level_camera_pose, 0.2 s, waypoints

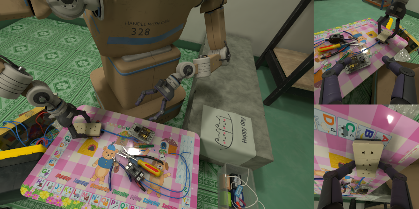R -239 599 323, 36 93 2, -5 -1 100, 48, tips 0 -32 145, 0 33 146. L 4 515 378, -65 56 -51, -66 -9 74, 76, tips 0 47 146, 0 -46 146. Camera 890, 8 78 62, 99 -11 0
R440650331536593502495499600048t500500500i500500500 L501629345435556449434491574076t500500500i500500500

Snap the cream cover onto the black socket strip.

R440650331536593502495499600035t500502500i500495499 Lt500501500
